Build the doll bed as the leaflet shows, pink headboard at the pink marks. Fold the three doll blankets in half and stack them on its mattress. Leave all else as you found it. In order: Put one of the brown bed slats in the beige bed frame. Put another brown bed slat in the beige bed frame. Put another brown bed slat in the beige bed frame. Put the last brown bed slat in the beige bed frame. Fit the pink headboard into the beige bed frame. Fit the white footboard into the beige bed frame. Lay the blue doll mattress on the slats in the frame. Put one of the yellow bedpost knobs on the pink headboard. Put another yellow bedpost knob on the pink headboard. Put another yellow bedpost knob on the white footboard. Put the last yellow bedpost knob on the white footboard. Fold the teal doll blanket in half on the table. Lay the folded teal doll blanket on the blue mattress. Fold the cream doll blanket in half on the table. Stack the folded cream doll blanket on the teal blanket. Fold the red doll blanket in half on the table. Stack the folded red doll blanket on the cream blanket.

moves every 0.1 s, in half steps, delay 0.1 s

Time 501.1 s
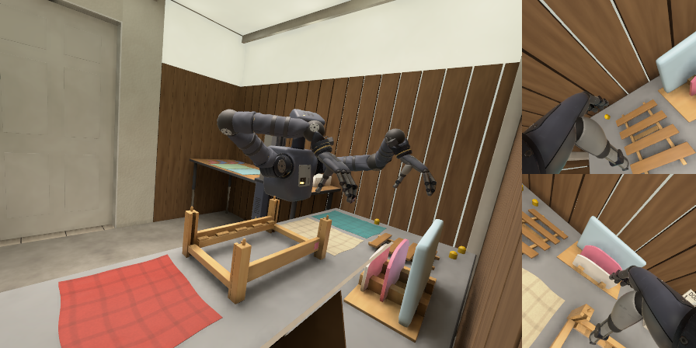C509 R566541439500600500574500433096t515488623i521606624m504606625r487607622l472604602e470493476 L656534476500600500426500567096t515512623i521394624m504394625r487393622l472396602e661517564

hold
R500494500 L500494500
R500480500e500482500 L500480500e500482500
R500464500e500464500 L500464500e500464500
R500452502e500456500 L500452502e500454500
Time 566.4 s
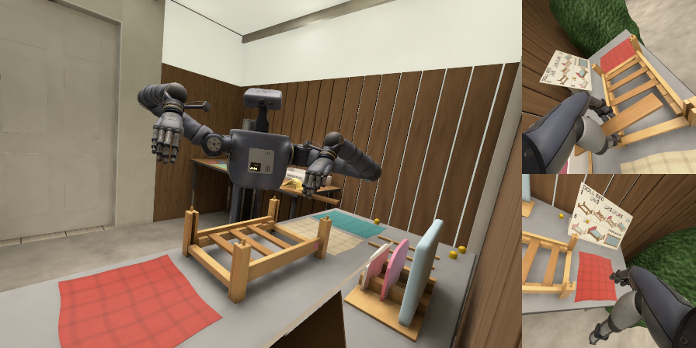C509 R436526429500600500522500403096t515488623i521606624m504606625r487607622l472604602e377478514 L546549454501600500565499576025t515473624i524433626m506433625r490458557l478459552e626528508

L442574487500516502500
L459586491
L471586495498502500500
L480574498
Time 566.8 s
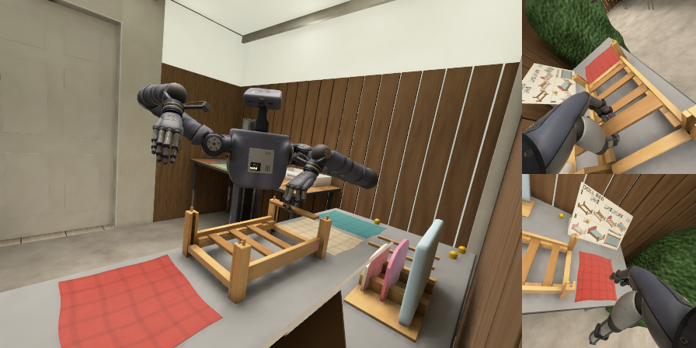C509 R436526429500600500522500403096t515488623i521606624m504606625r487607622l472604602e377478514 L534565451500600501573499569025t515473624i524433626m506433625r490458557l478459552e621537503

L486556498
L490538499
L494520501
hold
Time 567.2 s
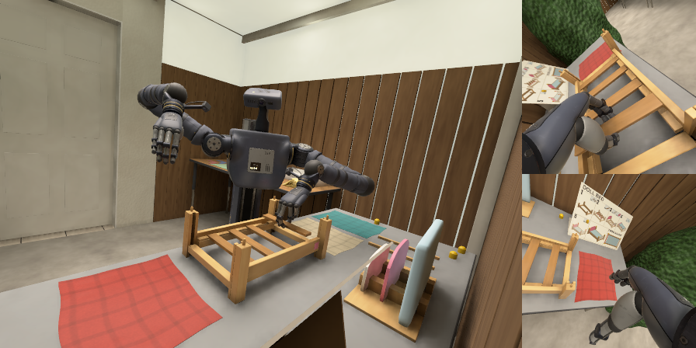C509 R436526429500600500522500403096t515488623i521606624m504606625r487607622l472604602e377478514 L531576450500600500573500569025t515473624i524433626m506433625r490458557l478459552e619542503

L500502500
L500500500t503486496i498509497m499507497r500499499l500499499
hold
L500500500
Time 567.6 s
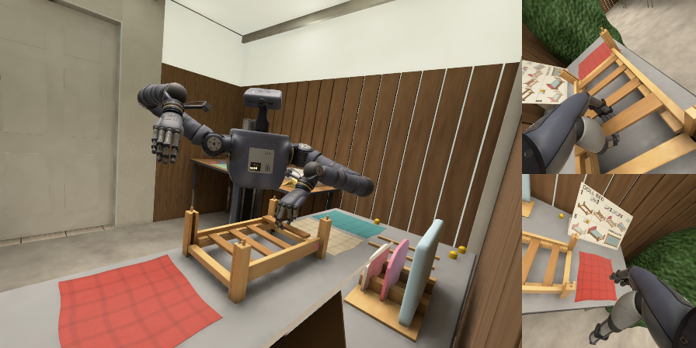C509 R436526429500600500522500403096t515488623i521606624m504606625r487607622l472604602e377478514 L531577451500600500573500569026t515474624i524434626m506433625r490458556l478458551e619542503

L502504500500498500500
L502508500
L502512502502498502500
L502516500502496502500
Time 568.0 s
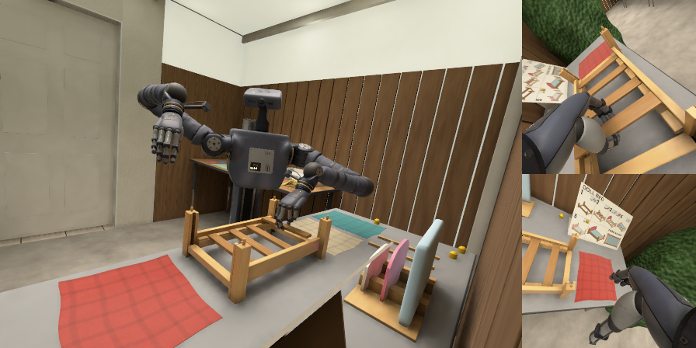C509 R436526429500600500522500403096t515488623i521606624m504606625r487607622l472604602e377478514 L531578451500600500572500569026t516474624i524434625m505434624r490457556l478458551e619543503

L502518500500498500500t501485497
L500518500
L500516500
L500512500
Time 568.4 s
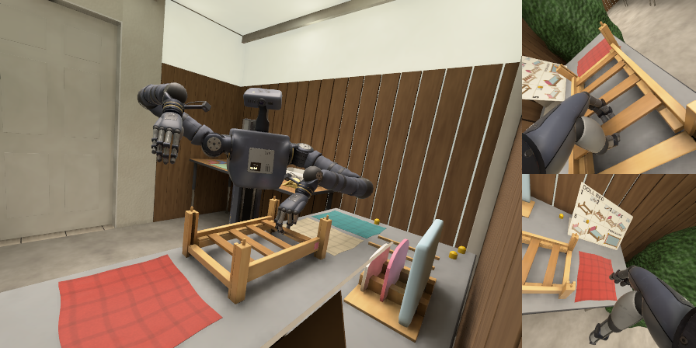C509 R436526429500600500522500403096t515488623i521606624m504606625r487607622l472604602e377478514 L531582450500600501571500570026t516474625i524434625m505434624r490457556l478458551e619545504

L500512500t500484496m501505499
hold
hold
L500508500
